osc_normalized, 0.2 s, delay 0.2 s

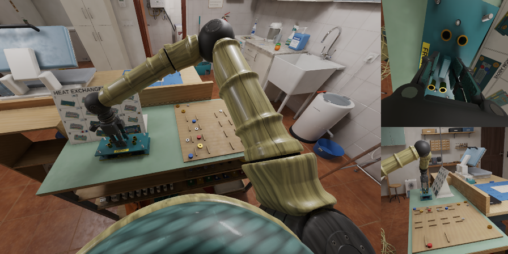R 632 174 76, -1 -1 -100, 98 -18 -1, 34. Base. Head -19 46. Camera 127 -27 596, 66 -23 -71, -33 -94 0

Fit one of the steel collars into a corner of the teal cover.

[0.064, -0.107, 0.138, 0.000, 0.000, 0.000, 0.39, 0.000, 0.000, 0.000, 0.000, 0.000]
